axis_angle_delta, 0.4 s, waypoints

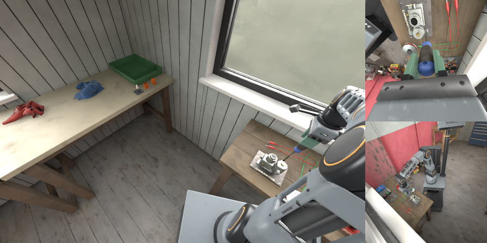R 395 -223 1038, -1 -1 -100, 89 -45 -1, 31. Base. Head 12 49. Camera 16 183 1476, 64 14 -75, 21 -98 0

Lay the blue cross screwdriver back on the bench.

position: 2.3 0.8 1.6; rotation: 0.01 0.00 1.00 8.0; gripper: 2.2
base: 0.0 0.0 0.1
